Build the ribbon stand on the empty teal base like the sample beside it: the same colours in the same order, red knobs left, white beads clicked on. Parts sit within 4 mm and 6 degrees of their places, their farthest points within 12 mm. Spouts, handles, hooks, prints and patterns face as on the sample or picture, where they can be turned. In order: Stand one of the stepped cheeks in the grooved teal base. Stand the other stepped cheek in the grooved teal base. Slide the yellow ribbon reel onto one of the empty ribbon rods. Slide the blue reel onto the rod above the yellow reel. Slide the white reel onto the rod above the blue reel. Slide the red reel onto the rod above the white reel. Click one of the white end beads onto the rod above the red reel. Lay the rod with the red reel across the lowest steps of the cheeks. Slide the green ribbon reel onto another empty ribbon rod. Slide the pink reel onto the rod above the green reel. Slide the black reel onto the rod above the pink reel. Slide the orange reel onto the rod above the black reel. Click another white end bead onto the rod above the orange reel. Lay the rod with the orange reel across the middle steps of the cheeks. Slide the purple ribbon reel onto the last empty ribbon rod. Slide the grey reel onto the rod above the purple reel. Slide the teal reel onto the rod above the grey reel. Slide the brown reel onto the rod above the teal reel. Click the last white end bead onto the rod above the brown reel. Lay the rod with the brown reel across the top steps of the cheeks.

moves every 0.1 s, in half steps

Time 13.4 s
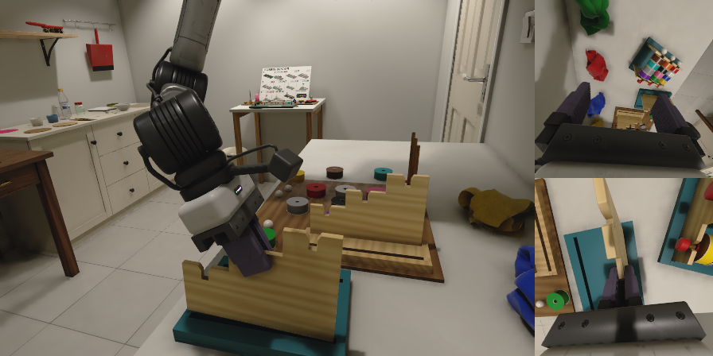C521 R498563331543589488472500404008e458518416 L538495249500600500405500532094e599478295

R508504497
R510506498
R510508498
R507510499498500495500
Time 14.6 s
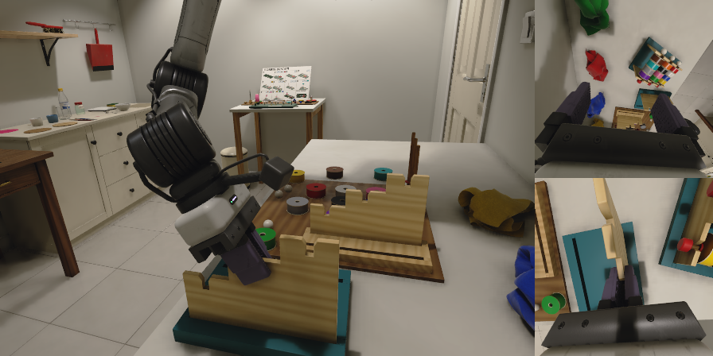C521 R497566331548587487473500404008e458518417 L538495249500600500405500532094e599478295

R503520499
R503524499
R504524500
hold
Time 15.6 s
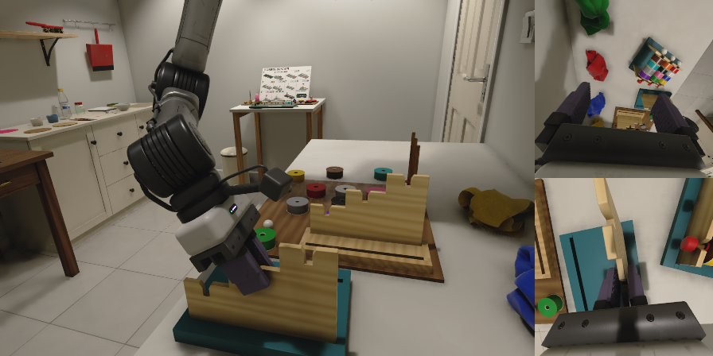C521 R497569331548587487473501404020e459518417 L538495249500600500405500532094e599479295

hold
R500500500
hold
hold
R500484500
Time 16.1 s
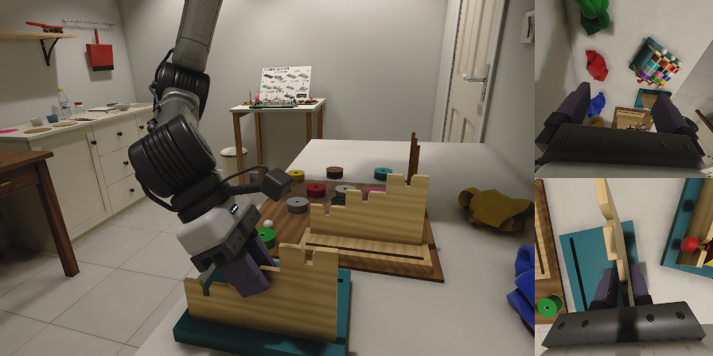C521 R497568331548587487473501404024e459518417 L538495249500600500405500532094e599478295

R500462500500500500503
R503434504
R509416509e478490507
R522424523e484494514
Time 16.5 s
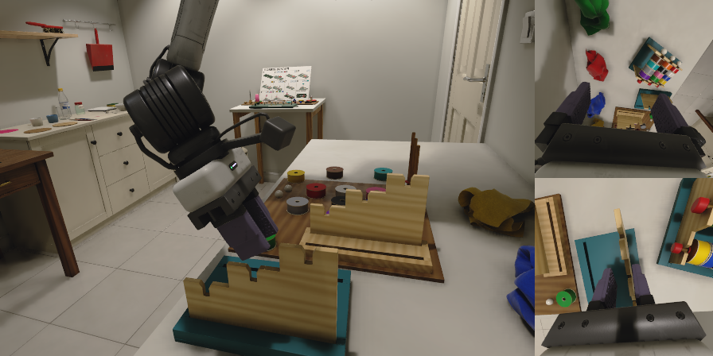C521 R499554333548587487472500404027e456517418 L538495249500600500405500532094e599478295

R534444538500502500500
R556472558
R570494574
R576508580500502500500
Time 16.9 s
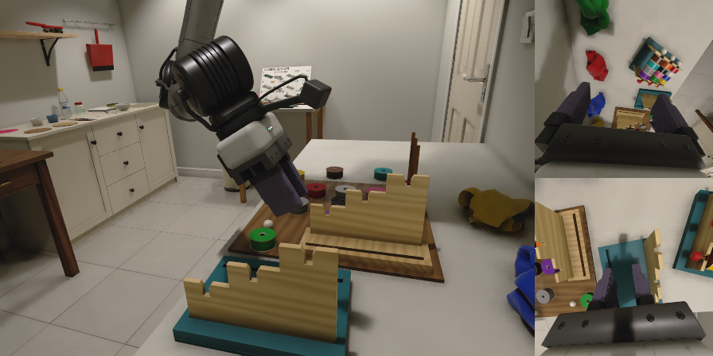C521 R511549346548587486471500404027e459517426 L538495249500600500405500532094e599479295

R575516582
R574520579
R574520579498502499500
R576520580e541488569
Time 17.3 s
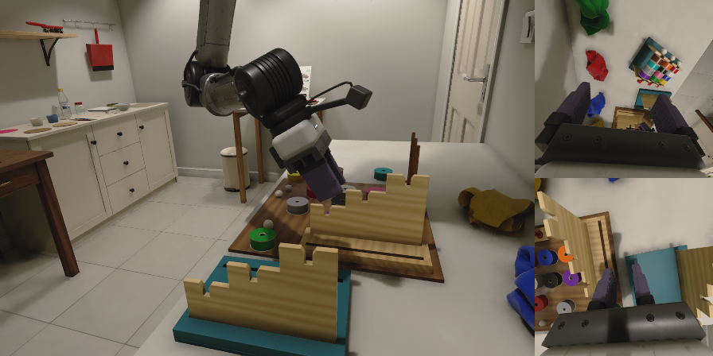C521 R525552361548587485470500405027e468517442 L538495249500600500405500532094e599479295

R575520582
R570518577500502500500
R568518573
R553514559
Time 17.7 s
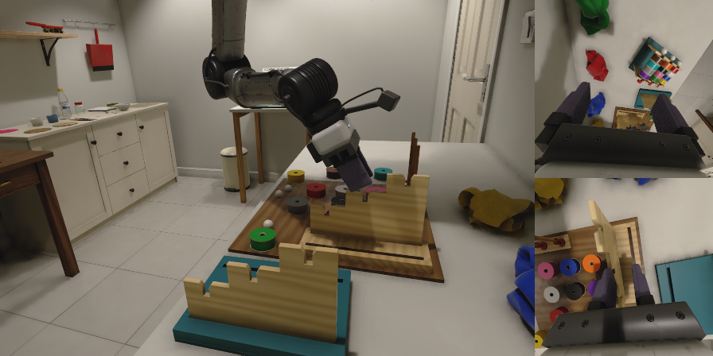C521 R542557380548587484469500405027e478513456 L538495249500600500405500532094e599478295

R534510538
R516504517
Re496500500
hold
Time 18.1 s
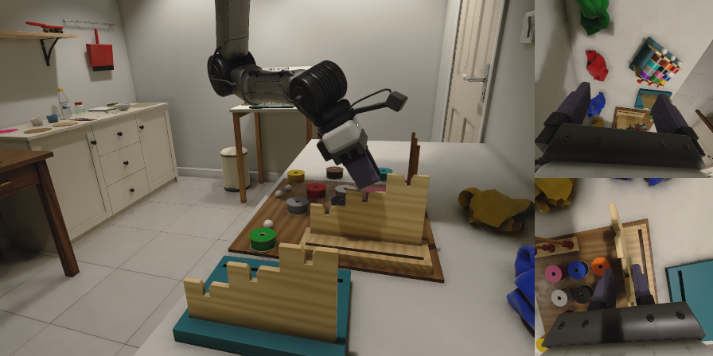C521 R545558383547587484469500405027e481512460 L538495249500600500405500532094e599479295

hold
hold
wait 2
R501510498
R501522498502502501500
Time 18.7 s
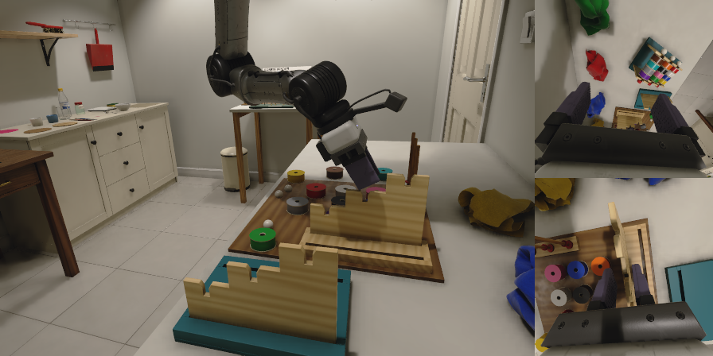C521 R545558383548587484469500405027e480512459 L538495249500600500405500532094e599479295

R501536498
R500544500
R500538500
R500526500
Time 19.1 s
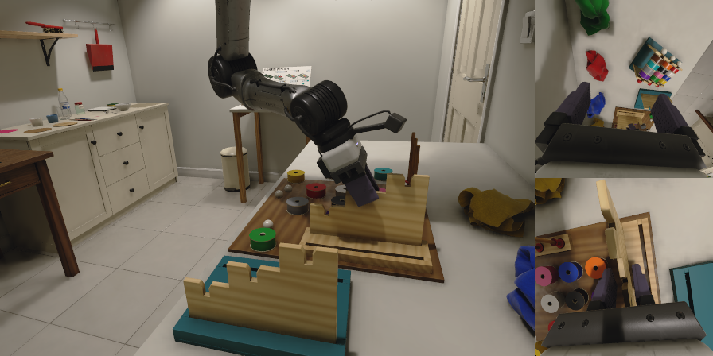C521 R545566383547587484468500405027e481513458 L538495249500600500405500532094e599479295

R500512500
hold
R500500500
R500500500500500500473
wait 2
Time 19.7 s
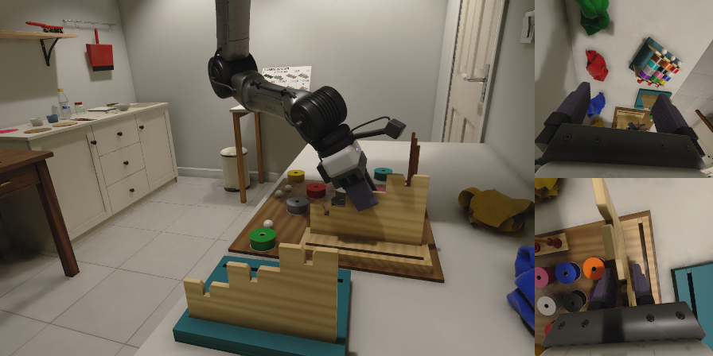C521 R545568383547587484468500405027e481513458 L538495249500600500405500532094e599479295

hold
hold
hold
hold
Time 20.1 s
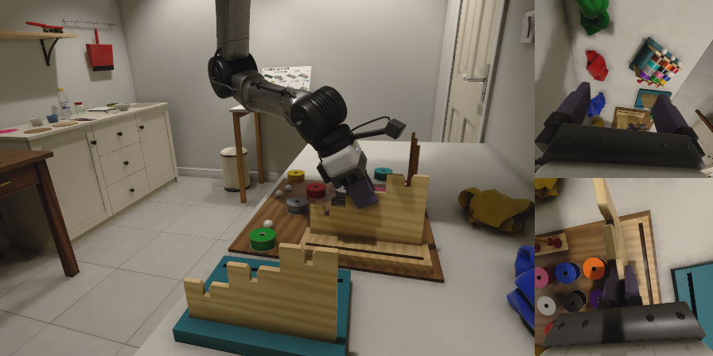C521 R545568383547587484468500405008e481513458 L538495249500600500405500532094e599479295

hold
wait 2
R500486500
R500472500
R495458497e490496502
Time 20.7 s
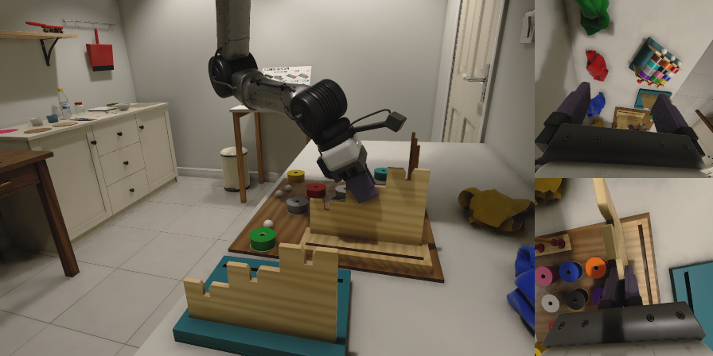C521 R545565383547587484468500405008e481513459 L538495249500600500405500532094e599479295

R484452492
R459462479501498498500
R436478467
R420492459500496500500
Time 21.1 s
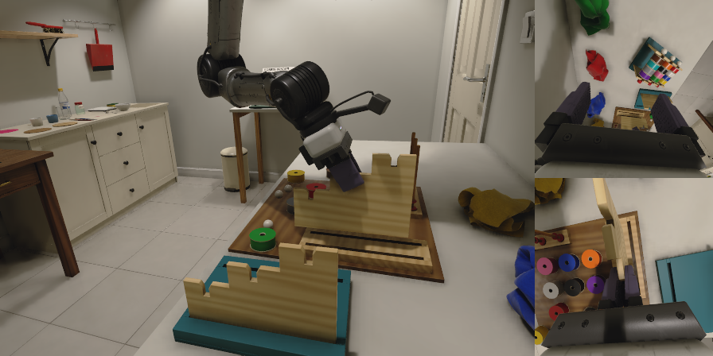C521 R535557377548587485469501405008e475512456 L538495249500600500405500532094e599478295

R415502456
R412510457500498500500
R414514458500498500500e433492463
R417516459
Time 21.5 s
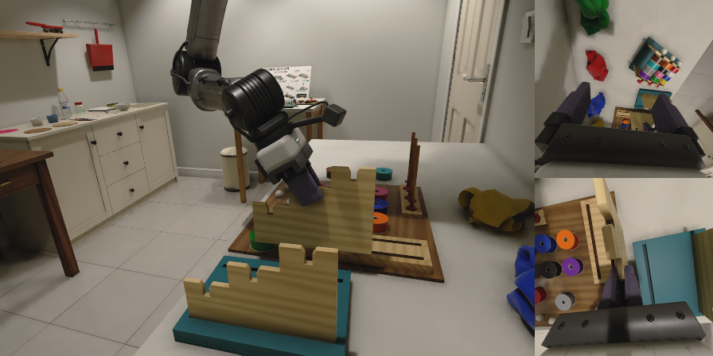C521 R517559368548587486471501404008e461511449 L538495249500600500405500532094e599479295

R424516460499498502500
R445512472
R466506483500498500500
R484504492
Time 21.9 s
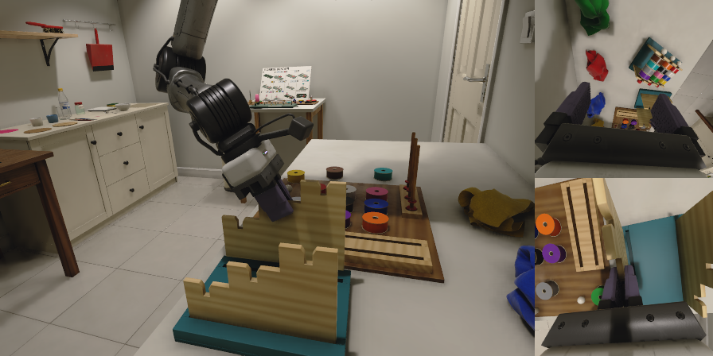C521 R506562363548587487472501404008e453510444 L538495249500600500405500532094e599479295

hold
R500500500
hold
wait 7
R501498489502500505500
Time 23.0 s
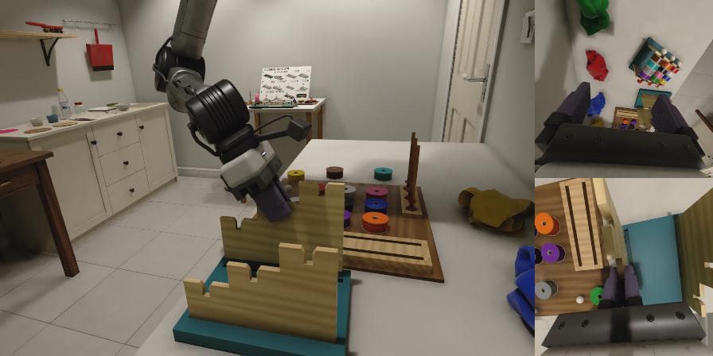C521 R506562363548587487472501404008e452510443 L538495249500600500405500532094e599479295

R501498480503498513500
R502502483
R501508494
R499510502
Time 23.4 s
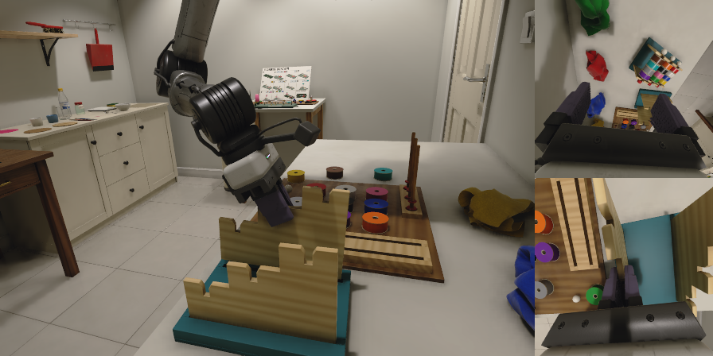C521 R506563360543589488473500404008e454512440 L538495249500600500405500532094e599479295

R500506500
R504504497
R508504497
R507506499
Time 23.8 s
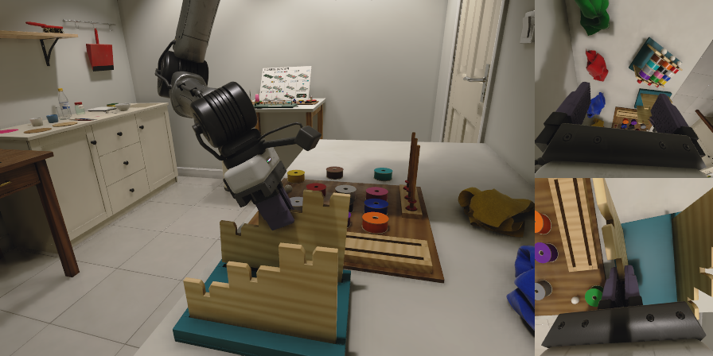C521 R506564360543590488473500404008e455512440 L538495249500600500405500532094e599478295

R507508499499500497500
R507510499498500495500
R504510500497502492500
R504510500497502492500
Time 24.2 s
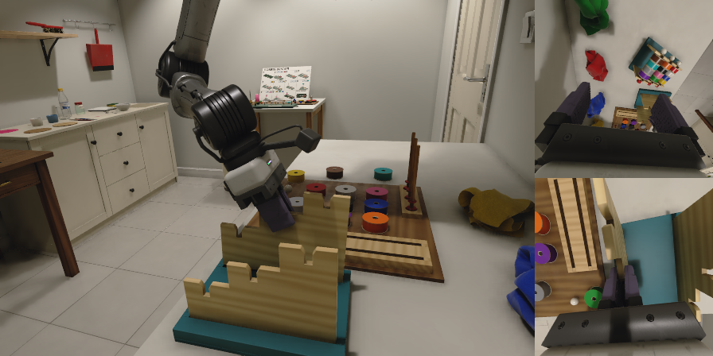C521 R506565360544589488473500404008e455512440 L537495249500600500405500532094e599479295

R504510500497500492500
R503508499497500492500
R502508501
hold
